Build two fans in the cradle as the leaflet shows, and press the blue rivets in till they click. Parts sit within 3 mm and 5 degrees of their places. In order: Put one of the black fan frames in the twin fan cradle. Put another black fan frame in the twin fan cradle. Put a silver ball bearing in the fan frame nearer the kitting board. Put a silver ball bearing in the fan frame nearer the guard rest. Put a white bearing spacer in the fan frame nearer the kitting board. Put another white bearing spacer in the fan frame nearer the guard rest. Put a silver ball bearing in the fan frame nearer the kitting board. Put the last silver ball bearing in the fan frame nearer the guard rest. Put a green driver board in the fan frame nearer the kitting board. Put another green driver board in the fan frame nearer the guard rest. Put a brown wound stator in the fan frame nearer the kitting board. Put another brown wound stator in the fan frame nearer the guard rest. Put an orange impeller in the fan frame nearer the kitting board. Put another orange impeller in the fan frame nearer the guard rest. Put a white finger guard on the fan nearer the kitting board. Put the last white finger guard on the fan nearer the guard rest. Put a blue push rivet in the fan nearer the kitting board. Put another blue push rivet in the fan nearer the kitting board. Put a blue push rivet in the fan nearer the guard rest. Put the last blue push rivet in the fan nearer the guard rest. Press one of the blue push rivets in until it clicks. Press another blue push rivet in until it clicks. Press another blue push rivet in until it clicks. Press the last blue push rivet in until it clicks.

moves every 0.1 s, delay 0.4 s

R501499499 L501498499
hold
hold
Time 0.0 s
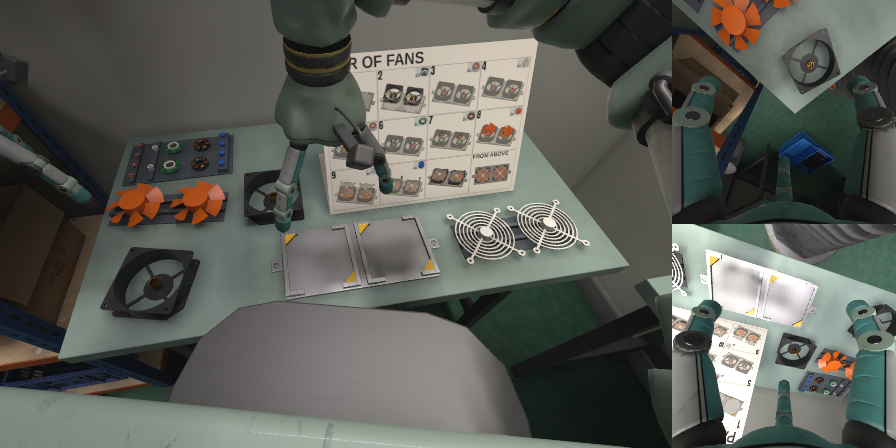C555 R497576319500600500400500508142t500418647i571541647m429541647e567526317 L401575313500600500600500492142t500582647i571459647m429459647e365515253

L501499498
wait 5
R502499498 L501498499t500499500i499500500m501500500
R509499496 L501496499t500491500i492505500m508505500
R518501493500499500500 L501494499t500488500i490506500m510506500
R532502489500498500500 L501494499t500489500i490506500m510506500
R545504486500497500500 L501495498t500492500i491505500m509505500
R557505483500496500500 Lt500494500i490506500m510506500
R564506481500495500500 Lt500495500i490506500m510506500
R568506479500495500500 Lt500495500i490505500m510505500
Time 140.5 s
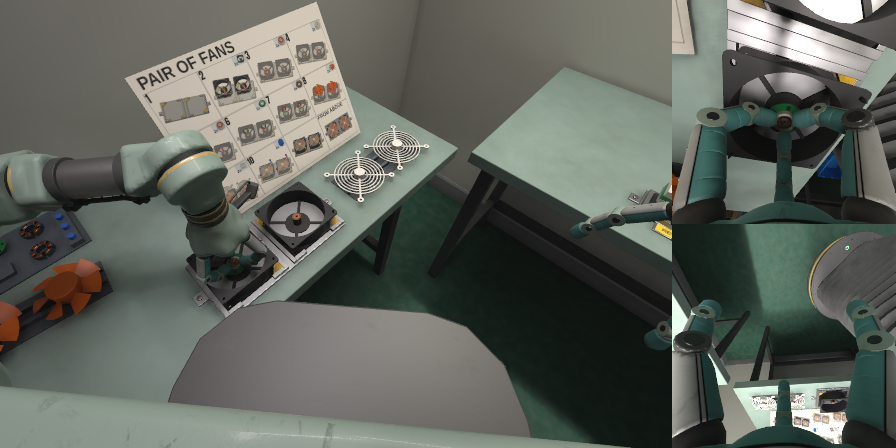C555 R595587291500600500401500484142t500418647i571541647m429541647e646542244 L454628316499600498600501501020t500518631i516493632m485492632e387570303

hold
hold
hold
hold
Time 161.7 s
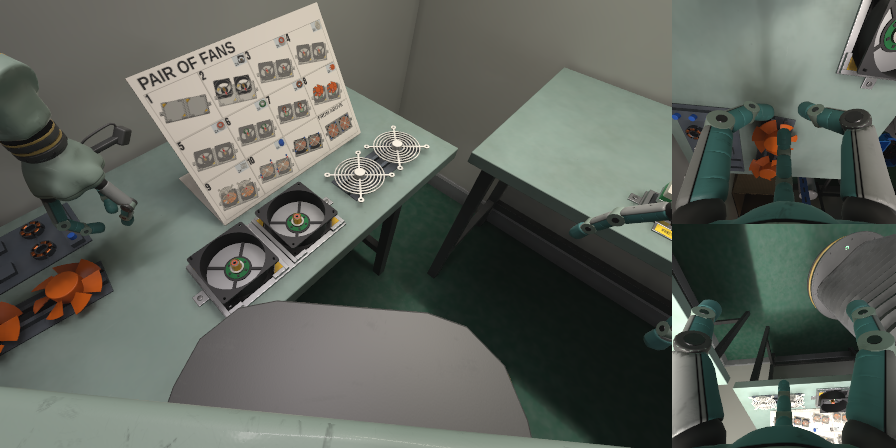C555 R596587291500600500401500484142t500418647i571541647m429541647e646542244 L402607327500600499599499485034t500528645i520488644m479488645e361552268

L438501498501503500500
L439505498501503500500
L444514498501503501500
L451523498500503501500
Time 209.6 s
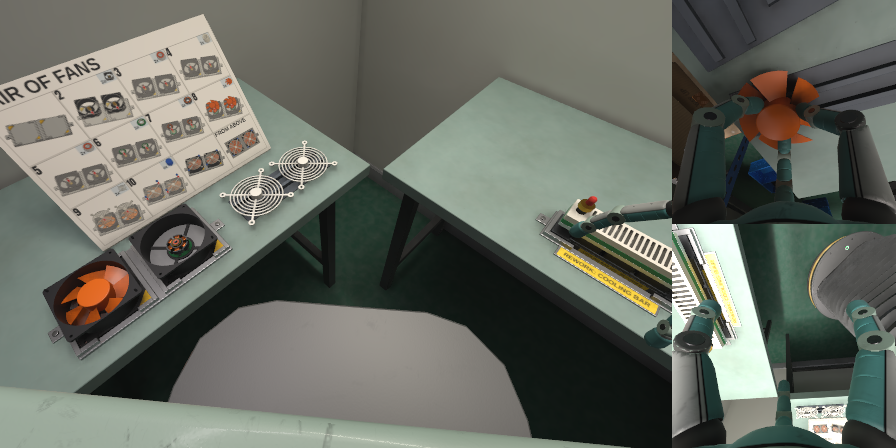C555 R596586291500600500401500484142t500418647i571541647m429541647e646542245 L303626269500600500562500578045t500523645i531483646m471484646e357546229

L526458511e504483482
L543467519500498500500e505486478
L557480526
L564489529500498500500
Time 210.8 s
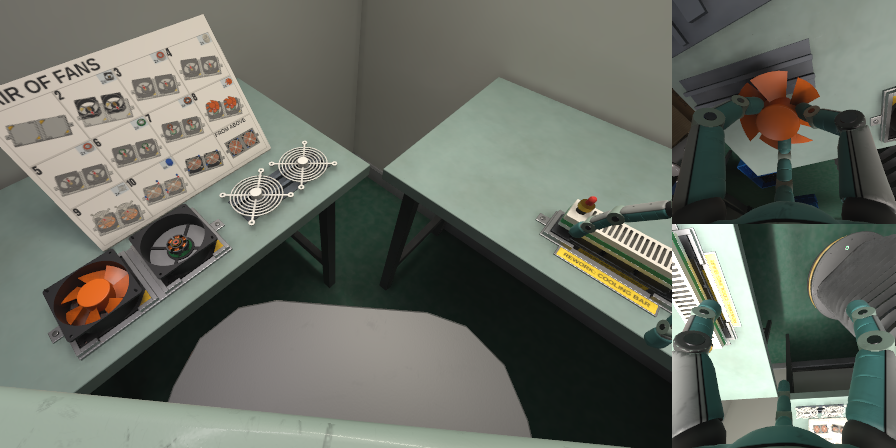C555 R596586291500600500401500484142t500418647i571541647m429541647e646542245 L336610285499600500559501581045t500523645i531483646m471484646e359539220

L568499531500498500500
L568498531500497500500
L568498531
L568498530500497499500
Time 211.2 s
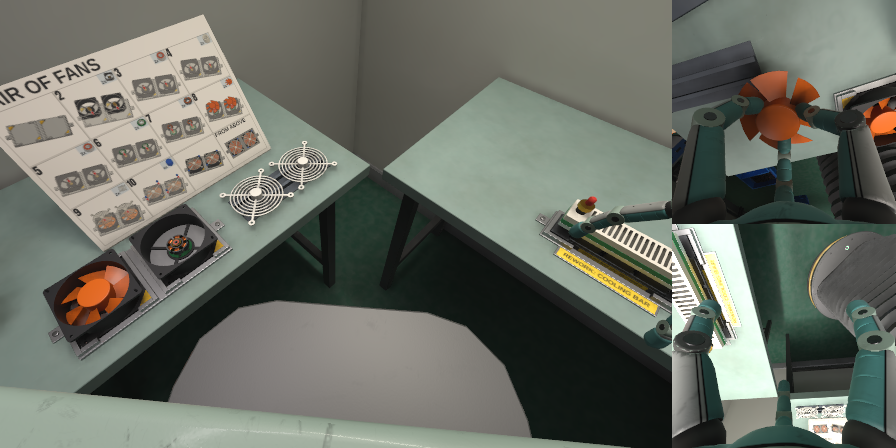C555 R596586291500600500401500484142t500418647i571541647m429541647e646542245 L356610295500600500557500582045t500523645i531483646m471484646e358541226

L568499530
L568499530500498499500
L568499531500498500500
L568499531500497500500e514522570
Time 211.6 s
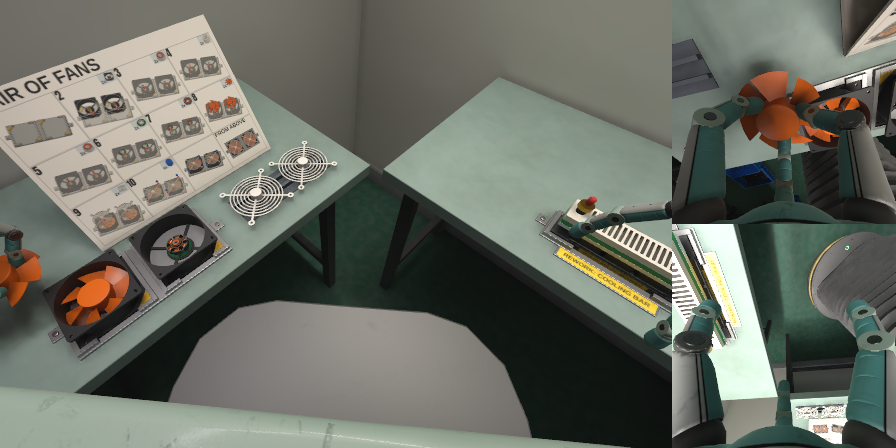C555 R596586291500600500401500484142t500418647i571541647m429541647e646542244 L379610306499600500555500584045t500523645i531483646m471484646e357545239

L568498531
L567499531
L563501528501498500500
L556506525
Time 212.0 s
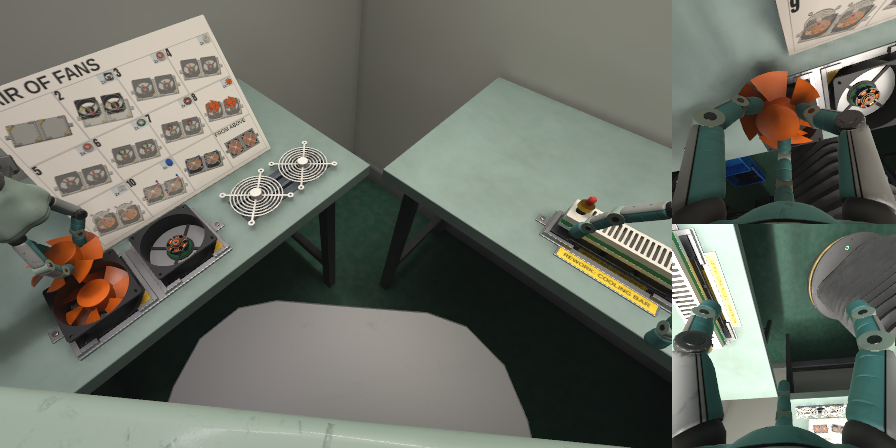C555 R596586291500600500401500484142t500418647i571541647m429541647e646542244 L397610314500600500553500585045t500523645i531483646m471484646e359552258

L542511518500498499500
L528515512
L515512506500499499500
L506507502
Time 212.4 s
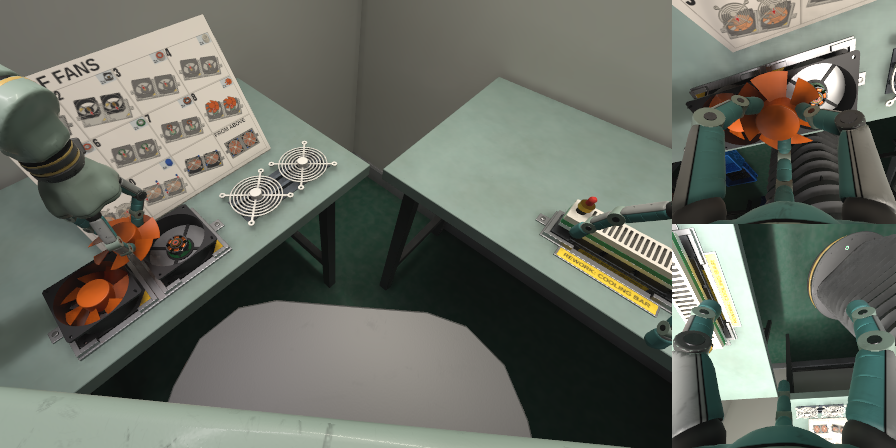C555 R596586291500600500401500484142t500418647i571541647m429541647e646542244 L417610324499600500551500586045t500523645i531483646m471484646e366557279

hold
hold
L500499499
hold
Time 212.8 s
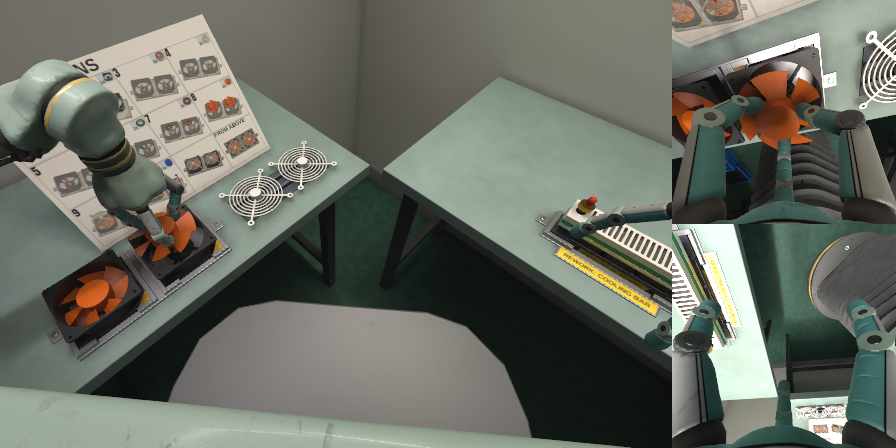C555 R595586291500600500401500484142t500418647i571541647m429541647e646542244 L426614328500600500550500587045t500523645i531483646m471484646e370560285

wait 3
L499499499
hold
hold
L500504500500504504500
L500509502500507507500
L500512502499507507500
L500512501
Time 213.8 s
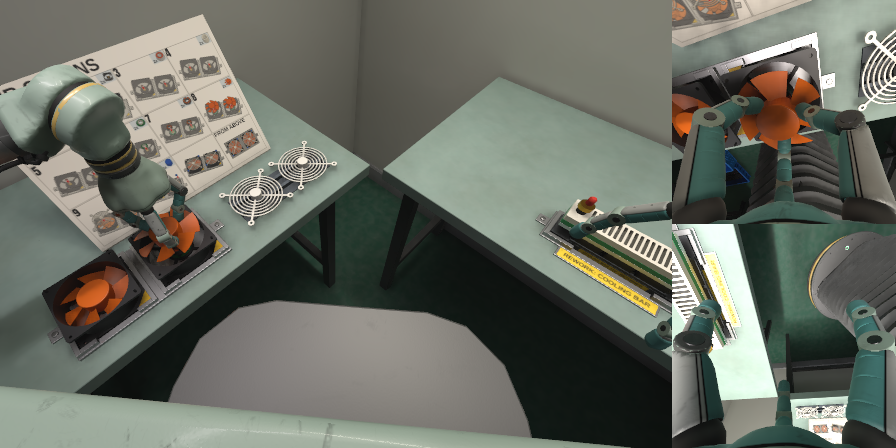C555 R596586291500600500401500484142t500418647i571541647m429541647e646542244 L426615328500600500550500587045t500523645i531483646m471484646e370560285

L500510500500502502500
L500509499
L500509499i485508495m518507494
L500509499
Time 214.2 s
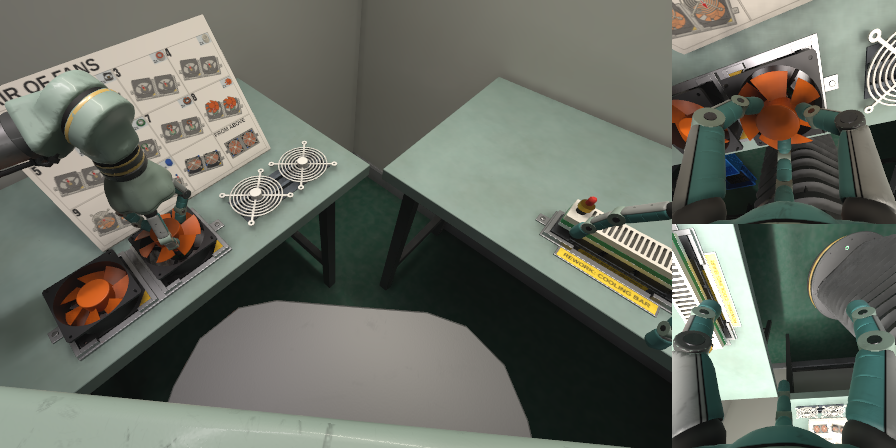C555 R596586291500600500401500484142t500418647i571541647m429541647e646542244 L426618329495600500554503584045t500523645i531483646m471484646e372561288

L500509499
L500509499
L500508499
L500507499
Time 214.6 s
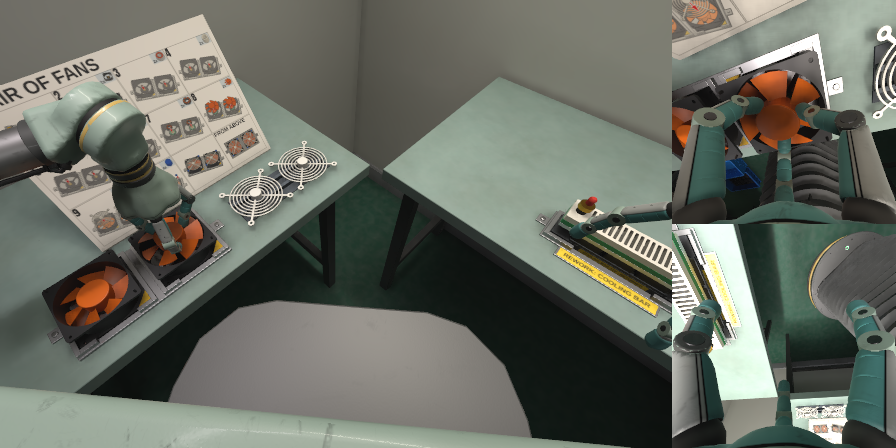C555 R596586291500600500401500484142t500418647i571541647m429541647e646542244 L426621329494600500555504583045t500523645i531484646m471483646e372563288

L500506499
L500504499
Li484507495m517509494
hold
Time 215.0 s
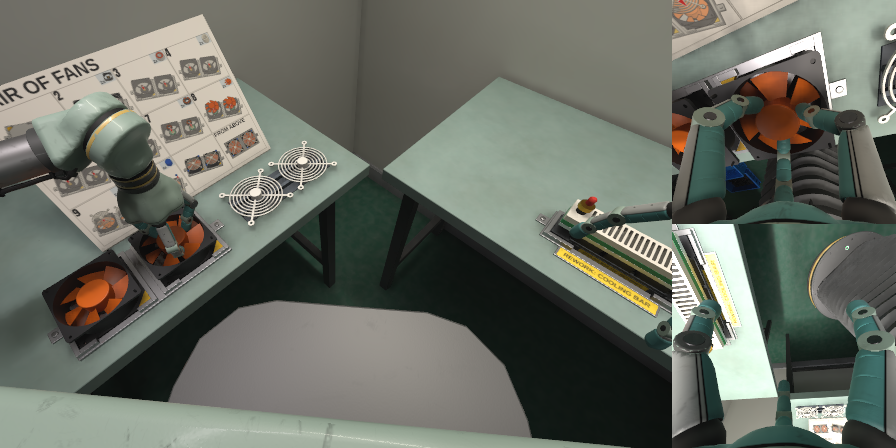C555 R596586291500600500401500484142t500418647i571541647m429541647e646542244 L426624329494600500555504583045t500523645i531484646m472483646e372564288

hold
hold
L499499499t500495498i492504498m509504498
Lt500501500i500501500m501500500
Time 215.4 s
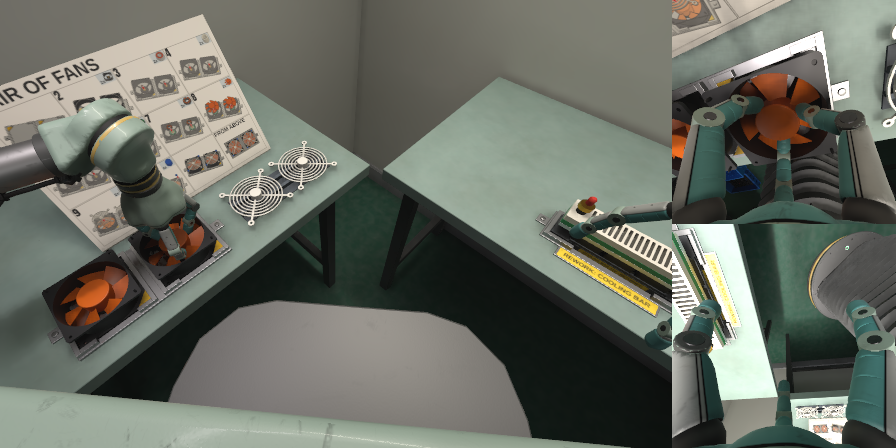C555 R596586291500600500401500484142t500418647i571541647m429541647e646542244 L426626329494600500555503583045t500523645i531483646m472483646e372565288

Lt500502500i501499500m499499500
Lt500502500i502499500m498499500
Lt500503500i503498500m497498500
Lt500511500i505497500m495497500
Lt500511501i504496501
L500499499t500509501
Li499499500m498499500
